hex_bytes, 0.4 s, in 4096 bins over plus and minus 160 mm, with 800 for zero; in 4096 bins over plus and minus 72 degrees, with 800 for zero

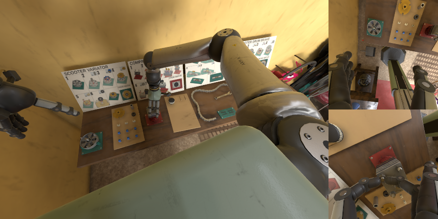R -56 605 423, -1 99 -12, -11 -12 -99, 7, tips 0 -15 129, 23 90 139, 0 10 131, -23 90 139. L -369 316 164, 0 100 0, 92 0 39, 126, tips 0 76 145, 23 -74 147, 0 -74 147, -23 -74 147. Base. Head -23 57. Camera 737, 0 84 54, 100 0 0

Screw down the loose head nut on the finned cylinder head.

80A7FF7F38007FD58FEAA8007C081380080080080084F81E80080E8007FF8057FF800800800000800800800800800800800800800800800800800800800800800
